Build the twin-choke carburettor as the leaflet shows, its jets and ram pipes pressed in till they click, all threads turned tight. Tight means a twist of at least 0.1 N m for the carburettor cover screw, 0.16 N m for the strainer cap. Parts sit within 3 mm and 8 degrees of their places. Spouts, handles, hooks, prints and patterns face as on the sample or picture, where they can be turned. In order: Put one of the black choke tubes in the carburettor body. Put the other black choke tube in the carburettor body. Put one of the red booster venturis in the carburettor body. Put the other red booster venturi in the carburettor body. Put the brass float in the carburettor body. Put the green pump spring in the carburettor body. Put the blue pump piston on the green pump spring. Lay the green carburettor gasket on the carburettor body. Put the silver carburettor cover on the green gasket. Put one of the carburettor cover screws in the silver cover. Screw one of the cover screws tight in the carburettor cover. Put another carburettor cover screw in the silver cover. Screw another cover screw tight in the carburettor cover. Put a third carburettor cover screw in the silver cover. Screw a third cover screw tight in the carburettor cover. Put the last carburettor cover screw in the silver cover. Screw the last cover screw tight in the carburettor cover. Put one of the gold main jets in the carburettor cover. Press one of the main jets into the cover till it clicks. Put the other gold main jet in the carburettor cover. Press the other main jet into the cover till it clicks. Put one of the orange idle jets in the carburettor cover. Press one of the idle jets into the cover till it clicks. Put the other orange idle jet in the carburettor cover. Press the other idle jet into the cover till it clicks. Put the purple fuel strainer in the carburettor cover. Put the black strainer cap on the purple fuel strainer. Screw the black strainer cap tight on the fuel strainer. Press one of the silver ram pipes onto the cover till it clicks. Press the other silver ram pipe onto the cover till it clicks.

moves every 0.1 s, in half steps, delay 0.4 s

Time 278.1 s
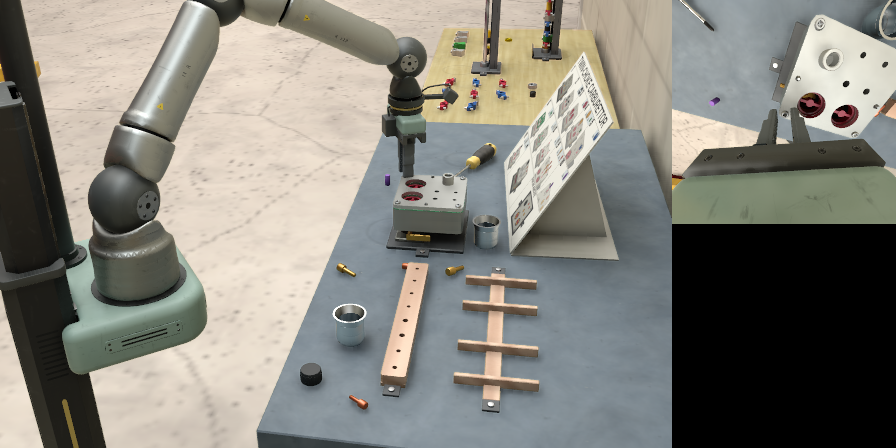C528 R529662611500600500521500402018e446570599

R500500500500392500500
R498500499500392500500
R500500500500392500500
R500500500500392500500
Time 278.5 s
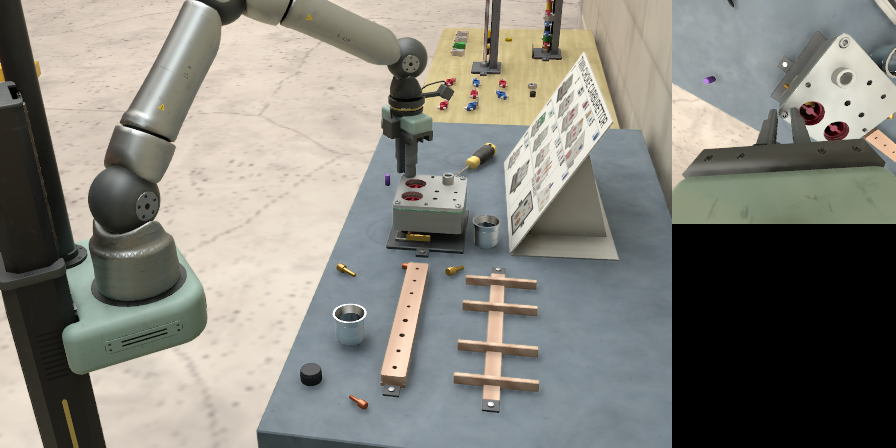C528 R529662611500600500558500419018e447568595

R500500500500392500500
R500500500502392501500
R500500500502390501500
R501498498500392500500
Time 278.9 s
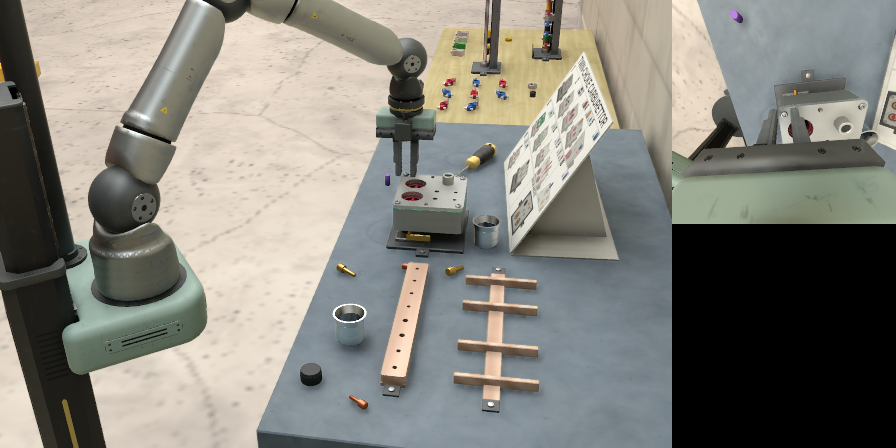C528 R529662611500600500599500488018e450566589

R500500500500392500500
R500500500500392500500
R500500500500392500500
R500500500500392500500
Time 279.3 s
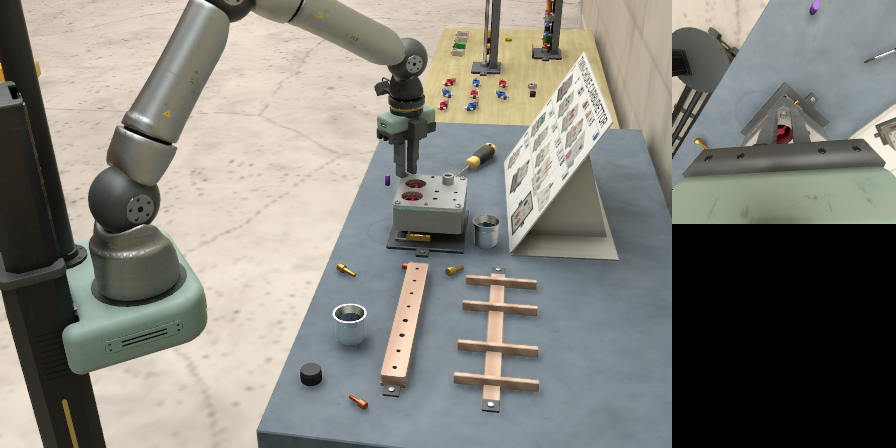C528 R529662611500600500576500565018e452564583

R500500500500392500500
R500500500500392500500
R500500500500392500500
R500500500500392500500
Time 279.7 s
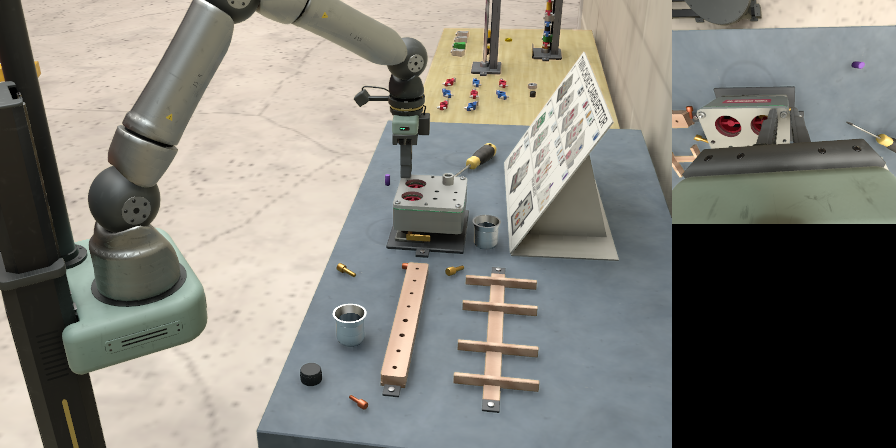C528 R529662611500600500513500599018e455564578

R500500500500390500500
R500500500500390500500
R500500500500392500500
R500500500500392500500
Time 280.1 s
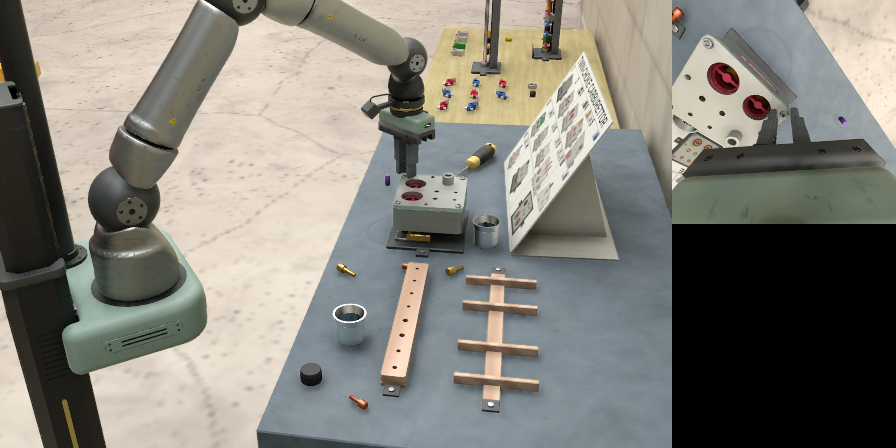C528 R529662611500600500428500570018e458563573

R500502500500392500500
R500500500500392500500
R500500500500392500500
R500500500500392500500
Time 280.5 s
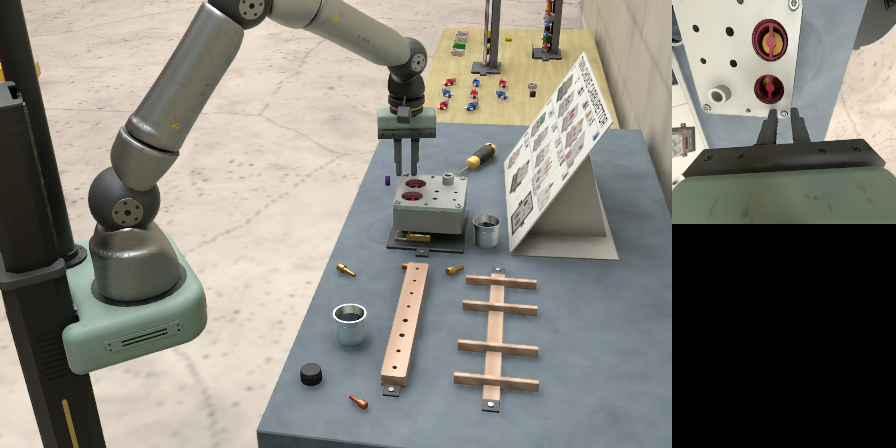C528 R529662611500600500400500494018e460564567

R500500500500392500500
R500500500502392501500
R500500500502392501500e513508480
R500500500500392500500
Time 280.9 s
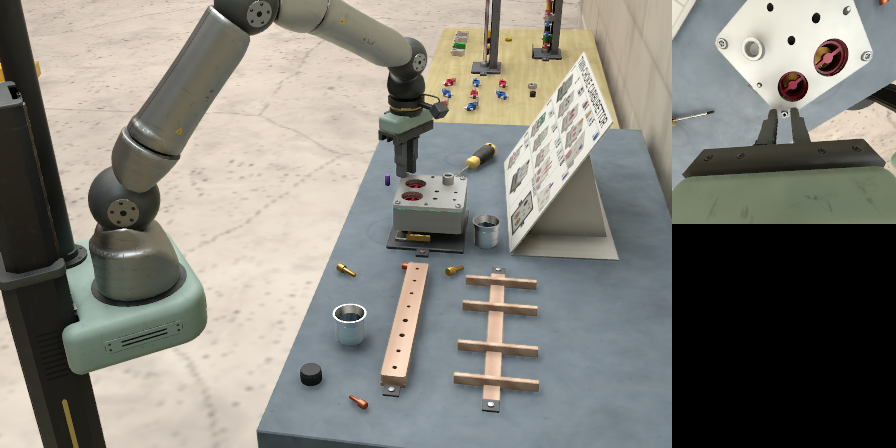C528 R529662611500600500437500422018e463565562

R499500502500400500500
R500502500500428500500e524516465
R500500500500456500500e525518464
R501500498500480500500
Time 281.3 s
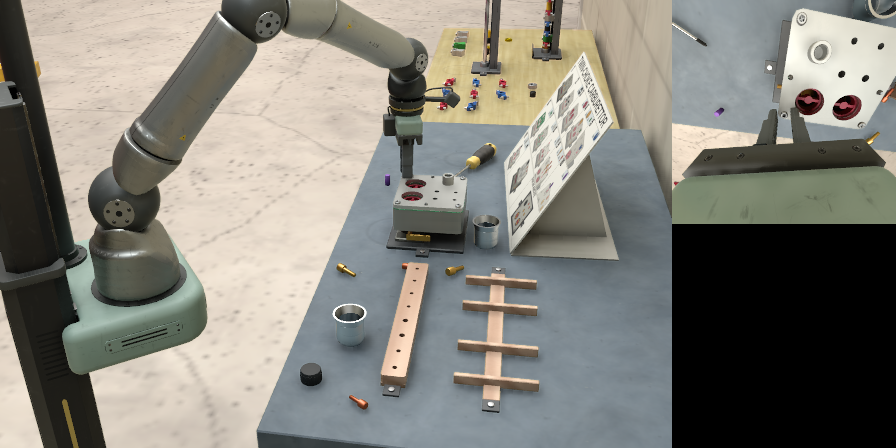C528 R529662611500600500515501401018e466567557

R500500500
hold
R500500500500502500482
hold
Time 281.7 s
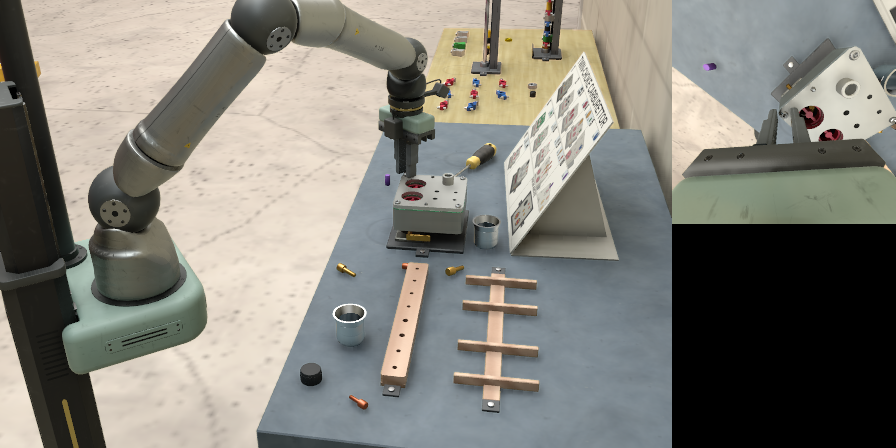C528 R529662611500600500566500425018e471570551

hold
hold
hold
hold
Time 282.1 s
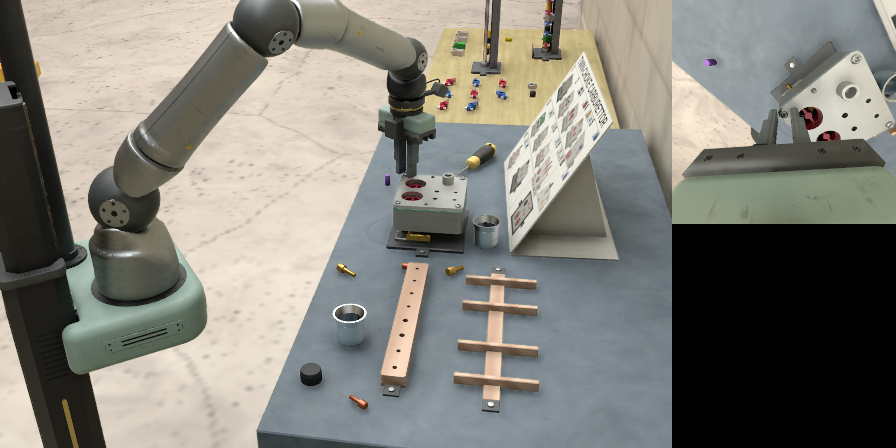C528 R529662611500600500567500426012e471570550

hold
hold
R499502502
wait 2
R499502502500544500500
R499502502500588500500
R499502502500604500500
R499502502502604501500
R499502502500604500500
